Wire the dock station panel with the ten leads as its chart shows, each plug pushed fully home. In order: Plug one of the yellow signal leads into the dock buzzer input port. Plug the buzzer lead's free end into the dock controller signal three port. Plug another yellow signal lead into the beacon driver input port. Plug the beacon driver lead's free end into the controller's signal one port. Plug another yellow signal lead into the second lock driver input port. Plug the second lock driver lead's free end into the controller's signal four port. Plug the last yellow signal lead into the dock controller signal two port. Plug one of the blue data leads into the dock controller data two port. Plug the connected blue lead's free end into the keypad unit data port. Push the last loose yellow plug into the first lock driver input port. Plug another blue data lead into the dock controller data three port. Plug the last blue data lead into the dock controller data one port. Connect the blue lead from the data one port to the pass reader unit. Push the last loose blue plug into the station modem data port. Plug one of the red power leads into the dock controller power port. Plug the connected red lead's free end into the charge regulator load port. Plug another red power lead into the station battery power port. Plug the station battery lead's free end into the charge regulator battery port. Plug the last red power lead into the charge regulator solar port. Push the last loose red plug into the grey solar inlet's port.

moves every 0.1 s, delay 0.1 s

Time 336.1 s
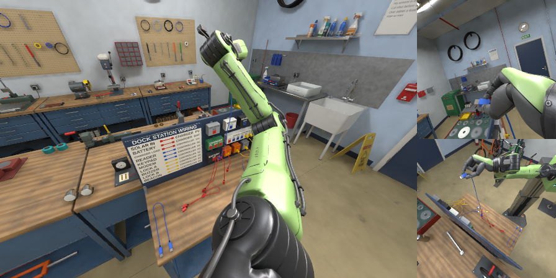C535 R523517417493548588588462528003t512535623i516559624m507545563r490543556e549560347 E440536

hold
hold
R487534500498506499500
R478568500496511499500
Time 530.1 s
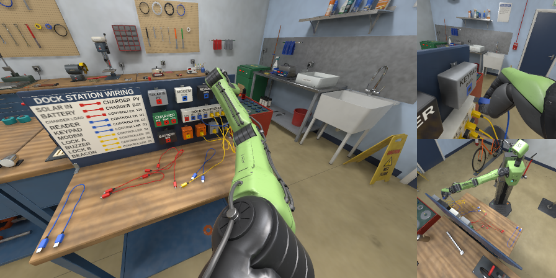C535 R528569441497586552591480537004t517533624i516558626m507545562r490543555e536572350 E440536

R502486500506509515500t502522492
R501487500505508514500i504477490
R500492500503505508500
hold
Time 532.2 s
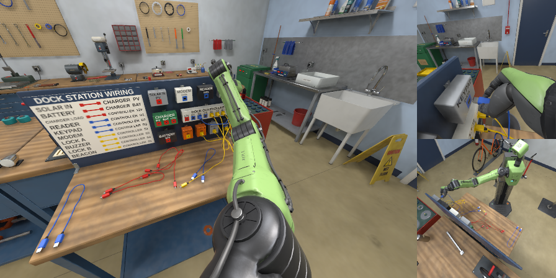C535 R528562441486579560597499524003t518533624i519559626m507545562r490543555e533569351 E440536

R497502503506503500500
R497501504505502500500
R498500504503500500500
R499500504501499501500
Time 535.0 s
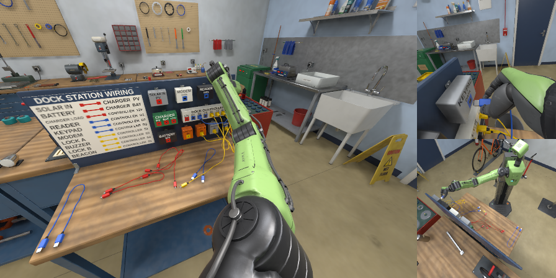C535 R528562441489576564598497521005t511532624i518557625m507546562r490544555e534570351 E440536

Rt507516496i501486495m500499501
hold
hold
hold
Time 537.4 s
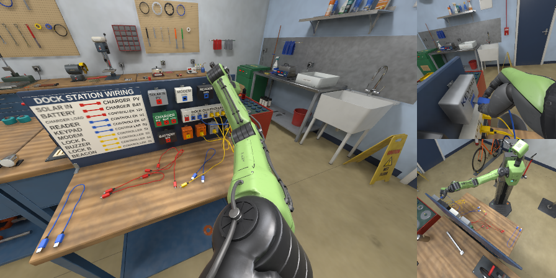C535 R527564444487575565597497522004t518533625i520558626m507545562r490543556e534571351 E440536

Rt503524491i500474488
Rt504528488i500470485
Rt505533485i503467482
R500500500500500500500t503526490i504474488r500501500
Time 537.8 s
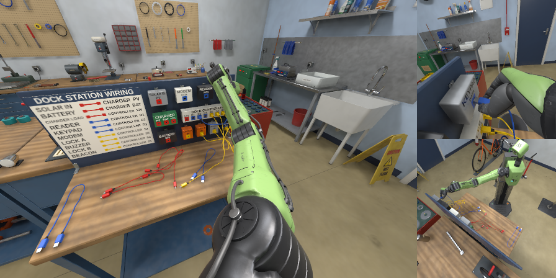C535 R527564445487574565597497523003t518533625i516558626m507545562r490543556e534571351 E440536

Rt502524491i504476489
Rt501522491i504478490
R500500501t502524491i504475489
Rt502528488i504471486
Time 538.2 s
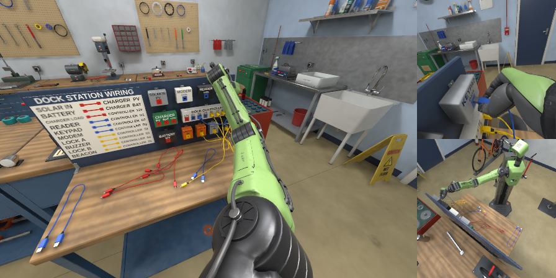C535 R527564445487574565597497523003t519533625i518558626m507545562r490544556e534571351 E440536

Rt503534484i506466481r500499500
R499500502501500501500t504538481i509462478
Rt504541477i509459474
Rt505543476i510458472
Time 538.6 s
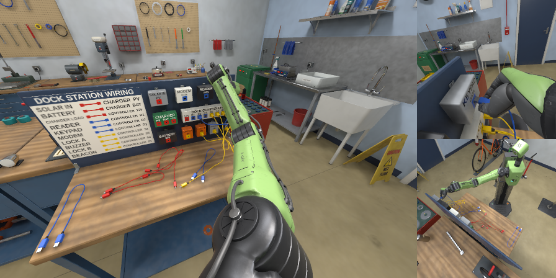C535 R527564445486574566597498523003t518534624i516558626m507545562r490543556e534571351 E440536

Rt505542476
hold
R500500502
hold
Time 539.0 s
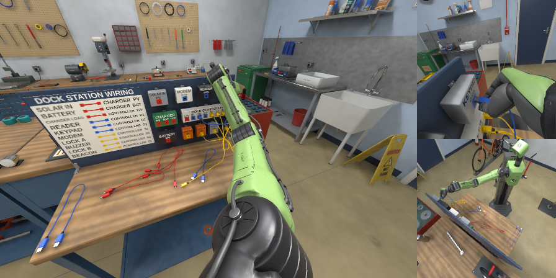C535 R527564445486574566597498523002t518535624i516559626m507545562r490543556e534571351 E440536

R500500501t504537480i509460475
R501500499499500499500t503534483i508462478
R503500496498501499500t503532485i508464481
R503499493498502499500t502530487i507467483
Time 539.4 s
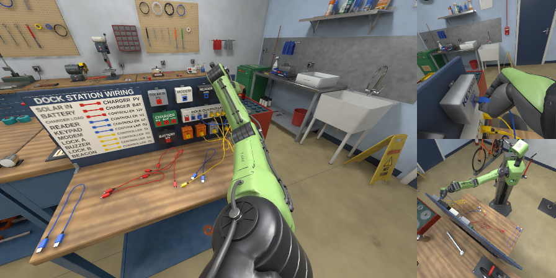C535 R527564444487575565597497523002t519535624i516559626m507545562r490543556e534571351 E440536

R502498492498501499500t500522491i505474488m500501499r500501499
R502499493498501499500t498514495i503482493
R501499495498501500500t498512496i503483494
R501500497
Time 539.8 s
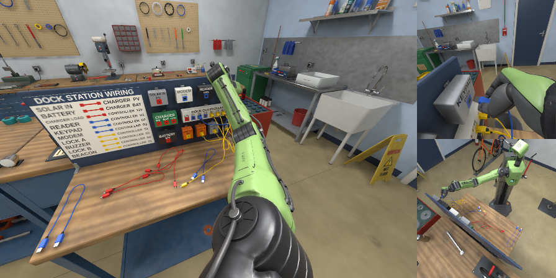C535 R528563442489577563598497520004t519534624i516559626m507546562r490544555e535570351 E440536

R500500499i503484494m500499501r500500501
hold
hold
hold
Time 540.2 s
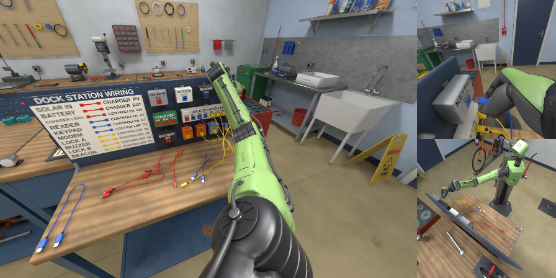C535 R528563441489577563598497520004t518533624i516558626m507545562r490544556e535570351 E440536

hold
hold
R500502499e501503500
R500509499e501509500
R500515499e501516500
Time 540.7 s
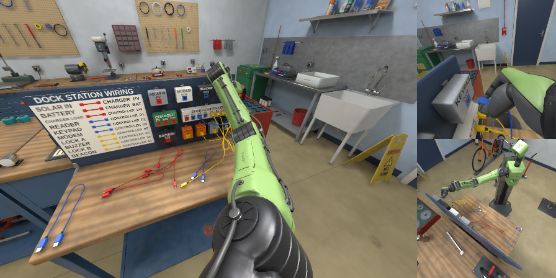C535 R528563441489577563598497520004t518533624i516558626m507545562r490544556e534570351 E440536

R500518500e501518500
R500514500e501514500
hold
R500500499
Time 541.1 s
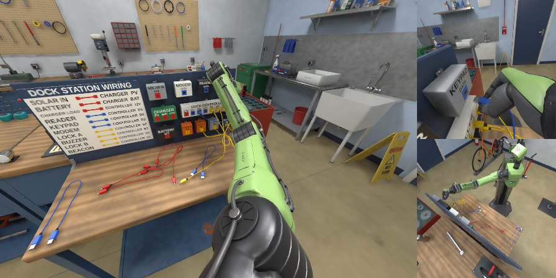C536 R528563441489577563598497520004t518533624i516558626m507545562r490544556e535570350 E440536

hold
hold
hold
R502492502496495502500
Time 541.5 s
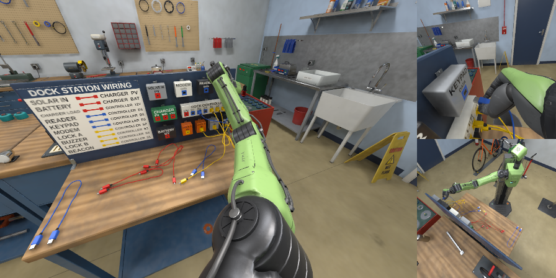C535 R528563441489577563598497520004t518533624i516558626m507545562r490544556e535570351 E440536

R504484503493490504500
R504481502492487504500
R502484502493487504500
R499491504498491503500
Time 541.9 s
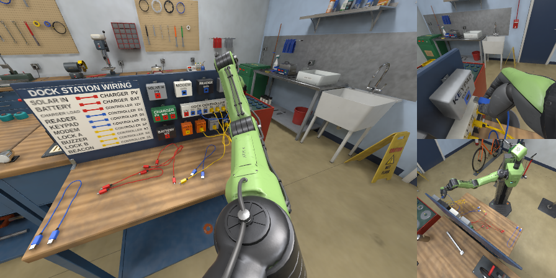C535 R529557442476582552594505535004t518533624i516558626m507545562r490544556e531565352 E440536

R498497506
R498500505502499501500
Rt498514496r500499500
hold
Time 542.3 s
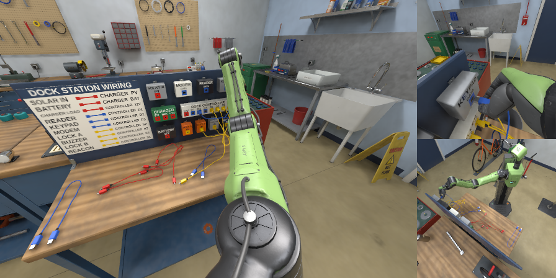C535 R528556444471581550591508540004t518533625i516558626m507545562r490544556e529562352 E440536

hold
hold
hold
hold
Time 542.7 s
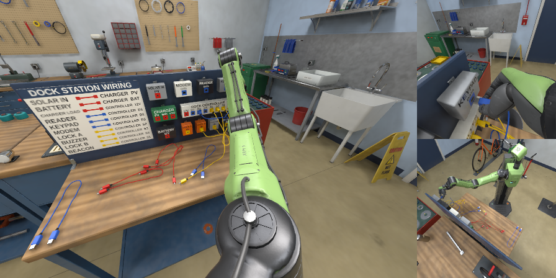C535 R528556444471581550591508540004t516532625i516558626m507545562r490543556e529562352 E440536

hold
hold
hold
Rt501515495i502486495
hold
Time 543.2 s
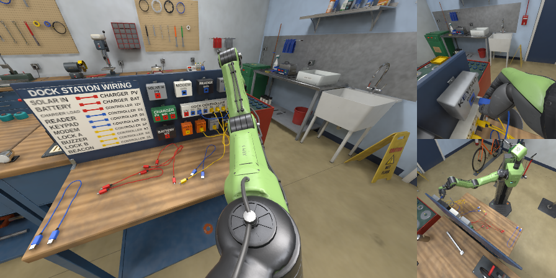C535 R528556444471581551591507540004t516532625i516558626m507545562r490543556e529562352 E440536

hold
hold
hold
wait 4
R499499499503503500500
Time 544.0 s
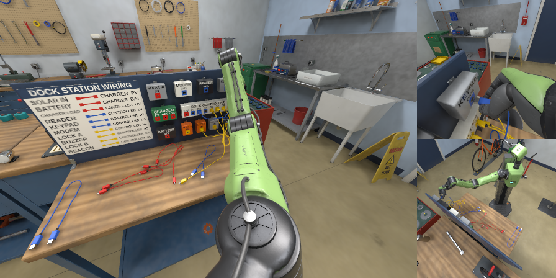C535 R528556444471581551591507540004t516532624i516558626m507545562r490543556e529562352 E440536

R498498499505506501500
R498499501
R499500502502501500500
R499500502501500500500
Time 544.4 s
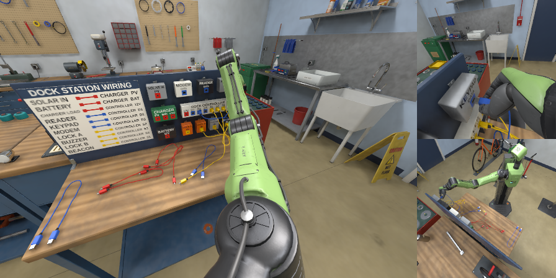C535 R528555444473579556593507535004t516532624i516558626m507545562r490543556e530564352 E440536

R499500502t502515496
R499500502501499501500
R499500502
hold
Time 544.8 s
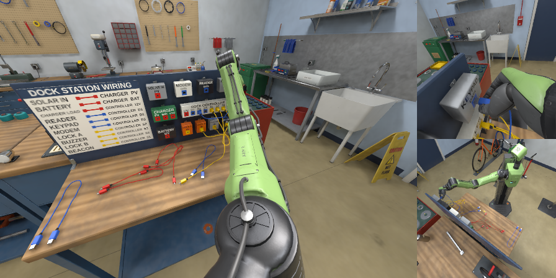C535 R528556445473578557593507536004t517532625i516558626m507545562r490543556e530564352 E440536

Rt502518494i503483493
Rt502521493i503480492
Rt503523491i504478490
R499500500501500500500t504527489i505474488
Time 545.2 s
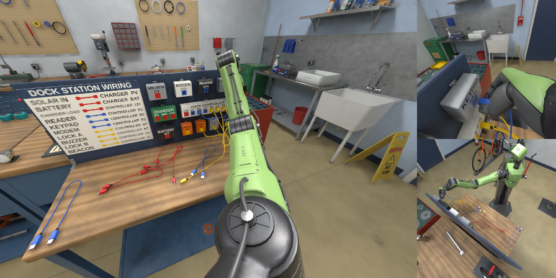C535 R528556446472578557593507536004t516533625i516558626m507545562r490543556e530564352 E440536

R499500501502501500500t504530487i506472486
R499500501503502500500
R498500502503502500500t504529488
hold
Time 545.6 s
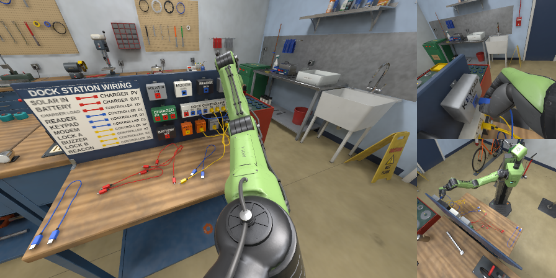C535 R527556446474576559594506534003t516533624i516558626m507545562r490543556e530565352 E440536

R499500503
R499500504501499500500
R498500503
hold
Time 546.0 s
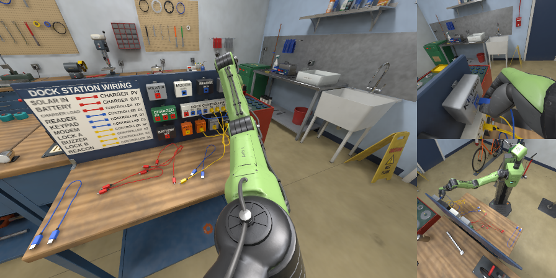C535 R527556447474575560594505535003t516533624i516558626m507545562r490543556e530565352 E440536

hold
hold
hold
R499501501503503500500t506533484i507468483
R498501500505505500500t507537481i508464479
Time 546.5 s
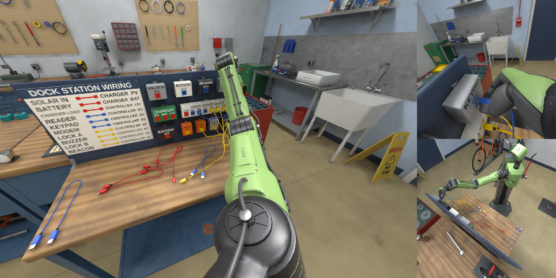C535 R527556447474575560594505535003t516533624i516558626m507545562r490543556e530565352 E440536

R497501501506505501500t507538480i508463479
R498501503505504501500
R498500504504502501500i508463478
R497500505503501502500
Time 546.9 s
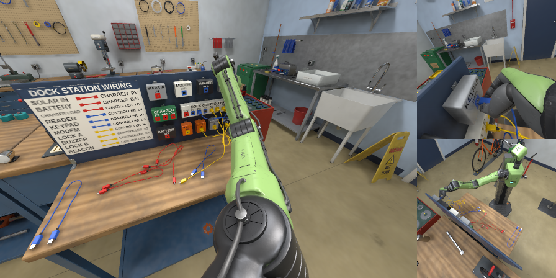C535 R526556447477571567596504528002t515535624i516559626m507545562r490543556e531567352 E440536

R497501506503501502500t505537481i508460477
R497501506504501501500
R496501507503500501500
R496502507502499501500
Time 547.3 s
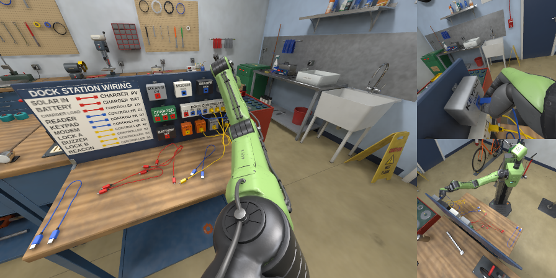C535 R526555448477567570596505526002t512536623i516559626m507545563r490543556e531568352 E440536

R497502507
hold
R497503506
hold
